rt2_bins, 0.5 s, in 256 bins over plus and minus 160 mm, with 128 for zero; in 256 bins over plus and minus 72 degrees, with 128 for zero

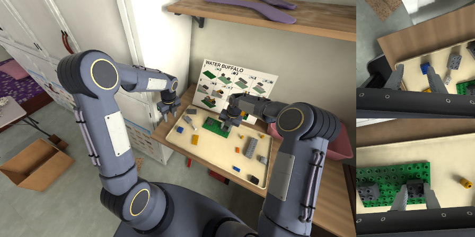R 575 -63 861, 0 0 -100, -16 -99 0, 31. L 464 244 951, 0 0 -100, 86 -52 0, 47. Base. Camera 43 29 1519, 59 23 -78, 37 -93 0

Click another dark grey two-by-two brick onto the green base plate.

0 128 128 128 128 128 128 206 128 128 128 128 128 128 147 128 128 128
